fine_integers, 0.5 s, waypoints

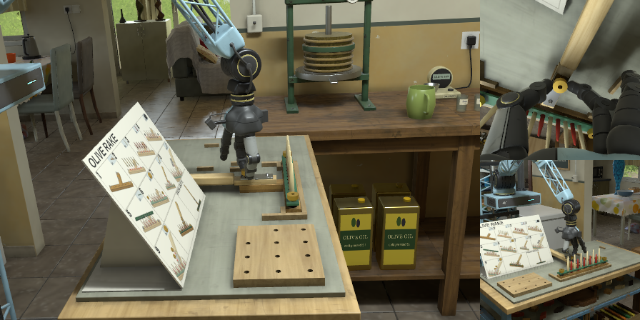R 763 47 76, 1 0 -100, -36 93 0, 23, tips 0 -24 175, 30 112 167, 0 22 177, -30 112 167. Base. Camera 835 -1228 565, -6 94 -34, 100 5 -5
76305,4686,7598,-5690,30828,-31,2316,0,-2425,17511,3034,11230,16690,0,2222,17749,-3035,11201,16713,0,0,0

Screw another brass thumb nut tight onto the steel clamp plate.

76289,4682,7581,7114,30562,29,2381,0,-2512,17511,3034,11212,16713,0,2311,17756,-3034,11221,16709,31,0,-1
